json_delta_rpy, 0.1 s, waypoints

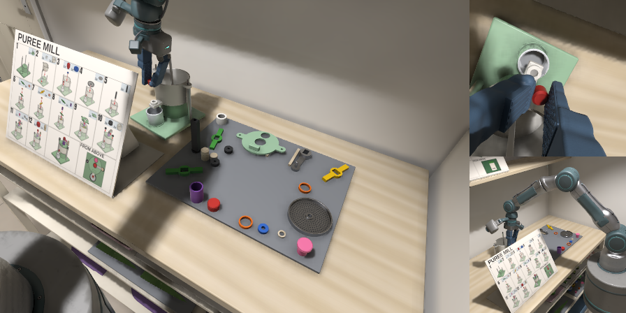R 605 263 155, -2 17 -99, -8 98 17, 14. Base. Camera 113 -322 546, 64 36 -68, 54 -84 6

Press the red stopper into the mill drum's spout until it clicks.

{"arm": {"position": {"x": 0.0, "y": 1.2, "z": -28.2}, "rotation": {"roll": 0.3, "pitch": -0.5, "yaw": 0.2}, "grip": 0.11}, "base": {"forward": 0.3, "left": -0.8, "turn_left": 0.0}}
